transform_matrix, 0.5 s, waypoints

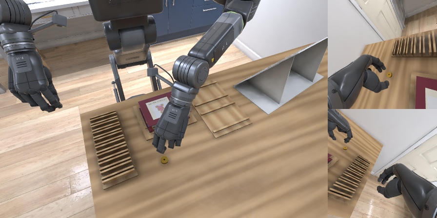R 422 -290 197, 0 0 -100, 100 1 0, 10, tips 15 34 124, 24 59 125, 7 59 125, -10 40 66, -22 39 60. L 569 -19 82, 1 -2 -100, -71 71 -2, 34, tips 15 -22 125, 24 -71 125, 6 -71 125, -10 -41 66, -21 -39 60. Base. Camera 807 -101 556, -59 19 -79, 31 95 0
right matrix: -0.011 1.000 -0.001 0.422 1.000 0.011 0.001 -0.290 0.001 -0.001 -1.000 0.197; gripper: 0.010; thumb: 0.015 0.034 0.124; index: 0.024 0.059 0.125; middle: 0.007 0.059 0.125; ring: -0.010 0.040 0.066; little: -0.022 0.039 0.060
left matrix: -0.708 -0.706 0.009 0.569 -0.706 0.708 -0.015 -0.019 0.004 -0.017 -1.000 0.082; gripper: 0.034; thumb: 0.015 -0.022 0.125; index: 0.024 -0.071 0.125; middle: 0.006 -0.071 0.125; ring: -0.010 -0.041 0.066; little: -0.021 -0.039 0.060
base: 0.000 0.000 0.000

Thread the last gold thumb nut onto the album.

right matrix: -0.011 1.000 -0.001 0.422 1.000 0.011 0.002 -0.289 0.002 -0.001 -1.000 0.197; thumb: 0.016 0.034 0.125; middle: 0.007 0.060 0.125; little: -0.021 0.039 0.059
left matrix: -0.427 -0.904 0.015 0.597 -0.904 0.427 -0.012 -0.033 0.004 -0.018 -1.000 0.048; thumb: 0.015 -0.022 0.124; index: 0.024 -0.071 0.126
